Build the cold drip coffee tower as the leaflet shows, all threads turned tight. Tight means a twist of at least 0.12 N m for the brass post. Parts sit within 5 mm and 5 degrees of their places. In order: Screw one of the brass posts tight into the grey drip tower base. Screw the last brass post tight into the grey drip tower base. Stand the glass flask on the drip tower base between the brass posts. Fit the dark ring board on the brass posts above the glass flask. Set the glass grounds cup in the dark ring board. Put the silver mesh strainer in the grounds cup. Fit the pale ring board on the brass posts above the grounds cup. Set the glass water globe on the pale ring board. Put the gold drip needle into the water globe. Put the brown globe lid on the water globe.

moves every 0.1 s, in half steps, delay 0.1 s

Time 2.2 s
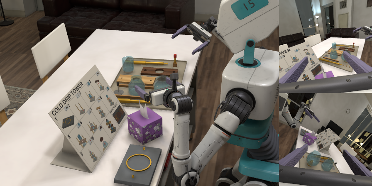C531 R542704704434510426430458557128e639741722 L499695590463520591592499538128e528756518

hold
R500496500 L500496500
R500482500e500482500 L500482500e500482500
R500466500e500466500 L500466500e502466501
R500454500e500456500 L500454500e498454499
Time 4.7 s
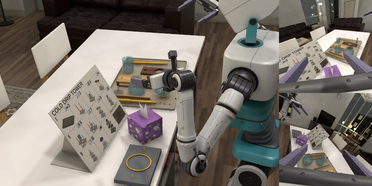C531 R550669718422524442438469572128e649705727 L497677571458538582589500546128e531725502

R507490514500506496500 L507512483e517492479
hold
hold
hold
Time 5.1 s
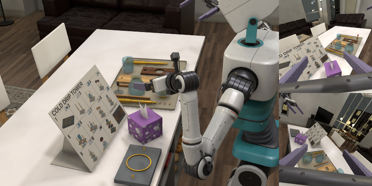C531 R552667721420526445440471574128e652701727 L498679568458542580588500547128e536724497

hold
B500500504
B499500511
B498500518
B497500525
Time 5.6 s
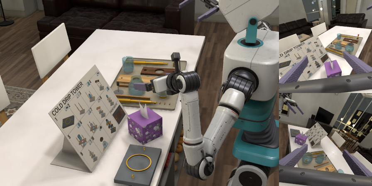C531 R550667720421526444438471573128e650701728 L499679566457542580588500548128e537724496

L501500498 B496500533
R498500499 B495500540
L501500498 B495500546
B494500552
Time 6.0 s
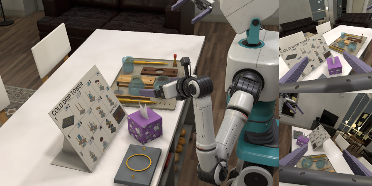C531 R540667712427526437432471567128e638701730 L504679554449542575583500556128e549724488

R498500499 B493499558
B493499563
B492499567
B492500571
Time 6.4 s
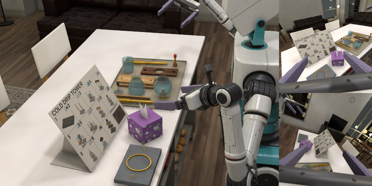C531 R523667696439526425421471554128e617700731 L515679534437542565572500570128e571724477

L501500498 B492500575
B491499578
B491499580
B491499581
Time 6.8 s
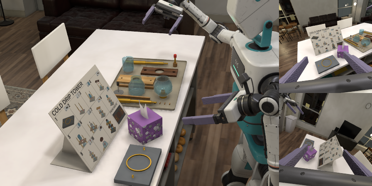C531 R506667670458526413411471534128e589700726 L535679511423542549554500584128e603724469

B491500582
B490500582
R501498498 B491499581
B491499579
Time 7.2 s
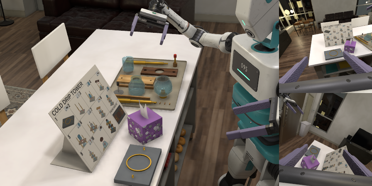C531 R494667639482526405405471510128e561700714 L563679493414542528531500595128e639724469

B491499577
B491500575
B492500572
R499500502 B493499567
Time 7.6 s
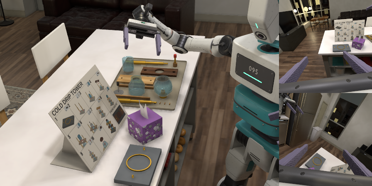C531 R491667608505526404405471487128e538700697 L593679482409542507507500600128e672724477

B493499562
B493500557
B494500552
B495500546
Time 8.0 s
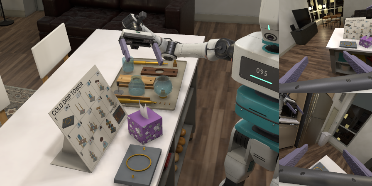C531 R494667582523526406409471469128e523700679 L618679479410542489488500599128e697724489

L497500501 B496500539
R499500502 B496500532
R499500502 B497500525
B498500518
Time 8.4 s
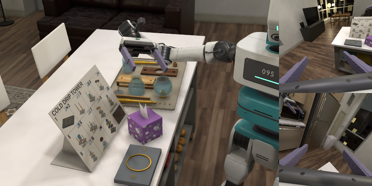C531 R499667567535526410414471458128e515700666 L635679479412542478475500597128e712724499

R499500502500502500500 L496500498 B499500511
R499500502 B500500502
B504500492
B510499480
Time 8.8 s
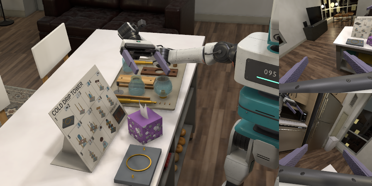C531 R500667562537526411415471456128e514701662 L639679480413542474472500596128e716724502

R496502498 B517499467
R496502500 B522499456
L496500500 B527499446
L497500501 B531499438
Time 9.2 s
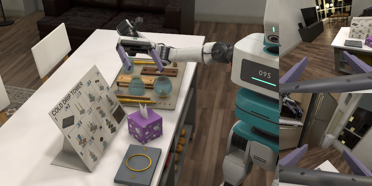C531 R493667571529526408411471464128e515701668 L623679475411542483481500598128e702724490

R497502501 B534498432
B537497427
B538497425
B537497425
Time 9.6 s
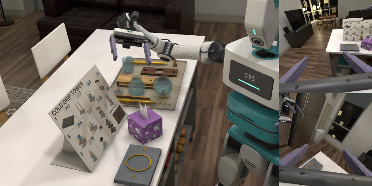C531 R479667590509526404406470483128e522701681 L587679470409542502502500600128e668723468

R502500501 L500500500 B536498427
B534498432
B531498438
L502500501500500500500 B527498446
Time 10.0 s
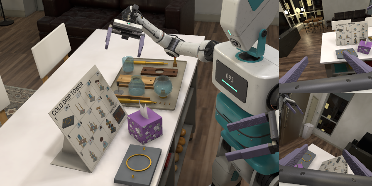C531 R469667614487526404405471505128e531701693 L548679472412542522524500597128e626723453

B522499456
R501498498 L503498499 B516500467
B510500479
B504500491
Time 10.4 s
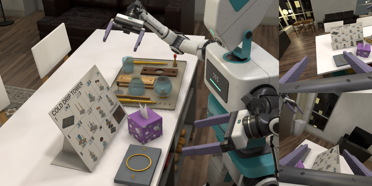C531 R466667630474526407406471518128e538701699 L523679478416542534538500593128e598723448

R501500498 L504500500
hold
hold
hold
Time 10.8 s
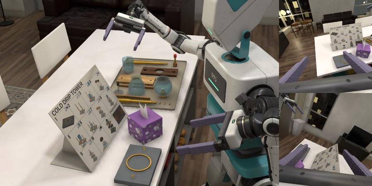C531 R466667631473526407406471519128e539701700 L522679479416542535539500592128e596723448

hold
hold
R495506524501508498460
R488514551502516494460
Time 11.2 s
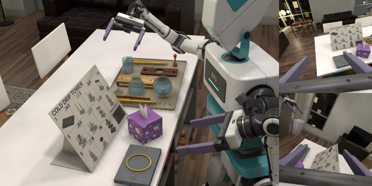C531 R466667631472526408407471520128e539701700 L522679479417542535539500592128e596724448

R485522574503522493460
R485528589506528492460
R495534595506532490460
R508540596505534487460
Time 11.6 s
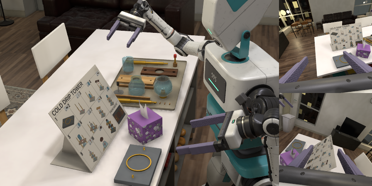C531 R463672646459530414410474534088e544705700 L522679479417542535539500592128e595724448

R518546594506536485460
R524548590506536485460
R528550585506534485480
R530552584504534484500
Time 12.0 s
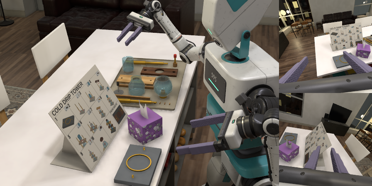C531 R467682669439538431421482559036e550714698 L522679479417542535539500592128e595724448

R531556582503534486500
R534558581503534486500e551528493
R533560583502534484500e557518498
R532560585502534484500e562512497
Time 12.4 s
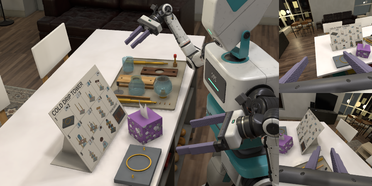C531 R474695688428547449438488578036e559722696 L522679479417542535539500592128e595724448

R531562588502534486500e556512495
R529562592500534485500
R526562593499534487500
R524560594501532487500
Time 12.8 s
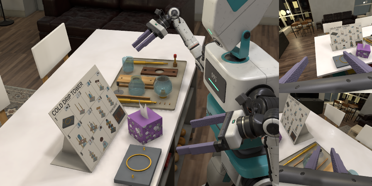C531 R481708708423555468459494591036e570725694 L522679479417542535539500592128e595724448

R525560597501530487500
R525556597500530489500
R523556596498528488500
R522552598500528489500
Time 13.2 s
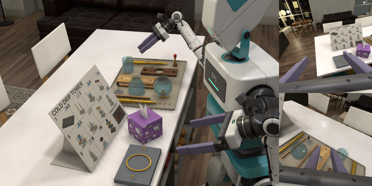C531 R486721729422562486480498598036e575727693 L522679479417542535539500592128e595724448

R522550600499526491500
R522550600499526491500
R522548600499526491500
R522546598500524494500
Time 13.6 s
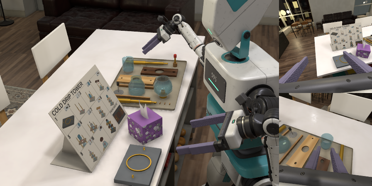C531 R491733751426567500500500600036e576724695 L522679479417542535539500592128e595724448

R518546592500522494500e484482513
R513546579500520494500e479482513
R501542550500512496500e482490506
R493536523501506498500
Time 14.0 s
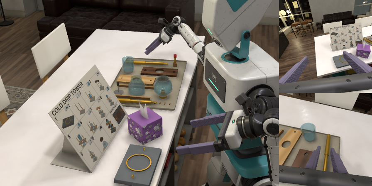C531 R495743770430570510514501599036e573720698 L522679479417542535539500592128e595724448

R491520507
R495508502
hold
hold
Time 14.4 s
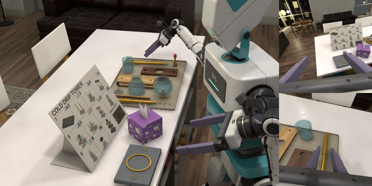C531 R493747771430571511516500599036e571719698 L522679479417542535539500592128e595724448

R491518501
R480540502
R476550505
R476546505
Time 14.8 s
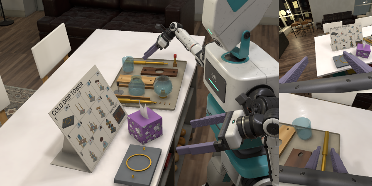C531 R491753772430571511516500599036e570720698 L522679479417542535539500592128e595724448

R480540502
R484530502
R493516501
hold
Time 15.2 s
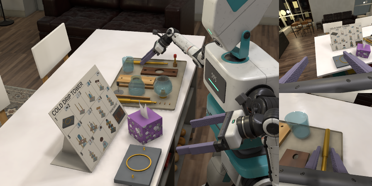C531 R487761772430571511516500599036e567721698 L522679479417542535539500592128e595723448

R500502500
R500500500500500500464
R500500500
hold
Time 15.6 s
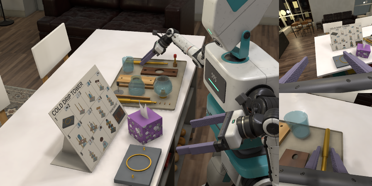C531 R487761772430571511516500599036e566721697 L522679479417542535539500592128e595724448

hold
hold
hold
R500498500
R500484500
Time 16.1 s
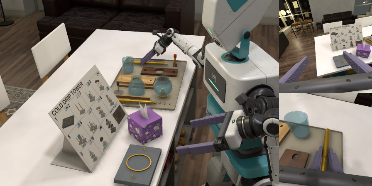C531 R487761772430571511516500599022e566721698 L522679479417542535539500592128e595724448

R500468500
R498452499
R500448500
R500456500
